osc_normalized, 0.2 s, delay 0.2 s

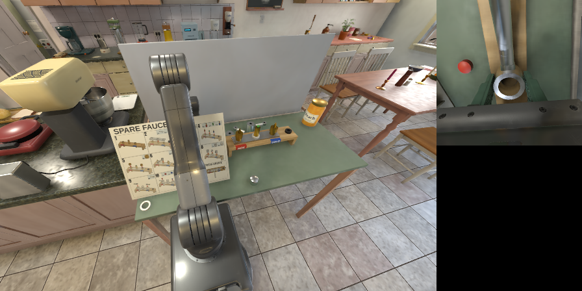R 634 -49 31, 0 0 -100, 99 -15 0, 46. Base. Head -14 46. Camera -89 -19 662, 68 -17 -72, -24 -97 0

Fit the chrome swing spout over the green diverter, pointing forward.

[0.001, -0.002, 0.055, 0.000, 0.000, 0.000, 0.38, 0.000, 0.000, 0.000, 0.000, 0.000]
